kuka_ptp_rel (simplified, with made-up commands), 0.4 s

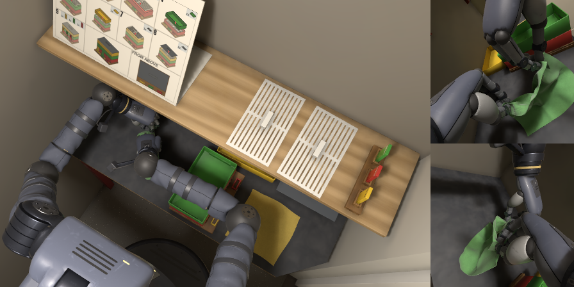R joints 60 -6 -90 88 30 -71 58, 421 219 871, -1 0 -100, 76 65 0, 0, tips 17 43 122, 20 57 125, 3 45 124, -12 47 122, -28 49 109. L joints 19 36 -9 86 79 -81 -66, 511 267 841, 5 -15 -99, -31 94 -16, 0, tips 16 -34 124, 21 -49 125, 4 -46 125, -13 -47 122, -27 -49 109. Torso joints 725. Base. Camera 160 -166 2115, 31 16 -94, 51 -86 3

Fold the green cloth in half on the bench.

R: PTP_REL {A1 -0.03, A2 2.20, A3 0.33, A4 0.72, A5 0.36, A6 1.10, A7 -1.10}
L: PTP_REL {A1 1.50, A2 -1.08, A3 -1.64, A4 -0.81, A5 -1.74, A6 0.50, A7 0.72}
